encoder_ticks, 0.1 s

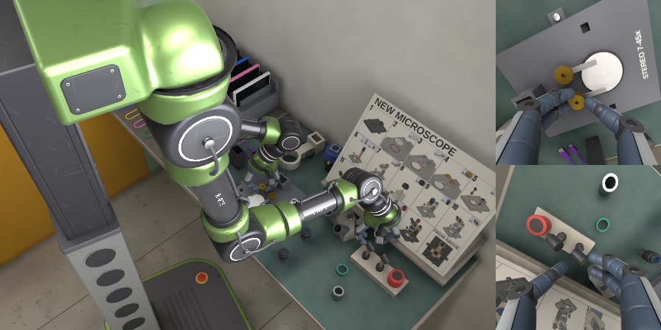R joints -2 4 81 -30 -56 -130, 538 -250 845, 0 0 -100, -79 61 0, 30, tips 0 -24 146, 12 23 147, -12 23 146. L joints -22 7 63 5 -111 7, 382 91 768, 0 0 -100, -97 25 0, 14, tips 0 17 145, 12 -14 145, -12 -16 146. Torso joints 764. Base. Camera -59 -692 1991, 28 56 -78, 89 -45 0
2024,2091,2975,1709,1411,569,30,0,-24,146,12,23,147,-12,23,146,1800,2133,2770,2103,790,2131,14,0,17,145,12,-14,145,-12,-16,146,764,0,0,2048

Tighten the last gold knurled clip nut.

2024,2091,2975,1709,1411,569,30,0,-24,146,12,24,147,-12,23,146,1823,2124,2790,2176,793,2240,15,0,17,145,12,-15,145,-12,-17,146,764,0,0,2048
